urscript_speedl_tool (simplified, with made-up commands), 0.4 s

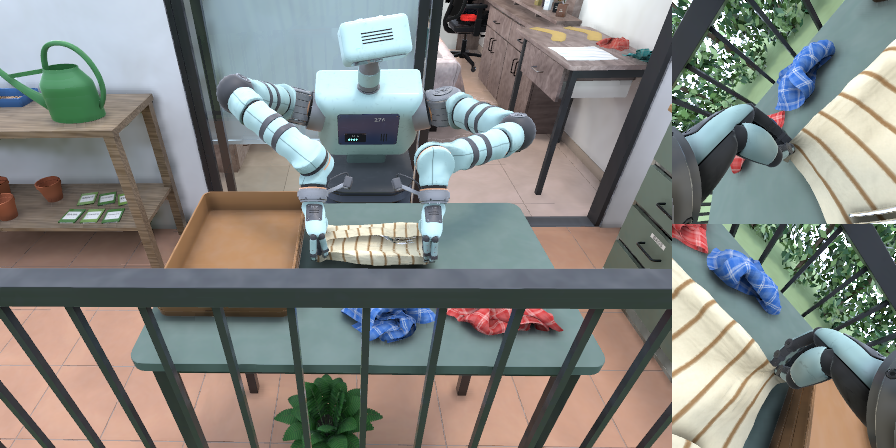R -49 607 721, 1 100 -3, -3 -3 -100, 0, tips 12 40 101, 23 43 103, 3 48 104. L 182 608 708, 0 100 -3, 4 3 100, 0, tips 12 -37 102, 14 -48 104, 3 -45 103. Base. Camera 1468, -1 59 81, 100 2 0

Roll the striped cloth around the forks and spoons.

right: speedl(in_tool([0.000, -0.035, -0.054, -0.11, -0.02, 0.01]), a=5)
right: rq_move(255)
right: set_thumb([0.000, 0.003, -0.003])
right: set_index([-0.001, -0.001, 0.001])
right: set_middle([0.000, -0.003, -0.001])
left: speedl(in_tool([0.000, 0.036, -0.053, 0.10, 0.00, 0.00]), a=5)
left: rq_move(255)
left: set_thumb([0.000, 0.000, 0.000])
left: set_index([0.000, 0.000, 0.000])
left: set_middle([0.000, 0.000, 0.000])
set_base([0.000, 0.000, 0.000])
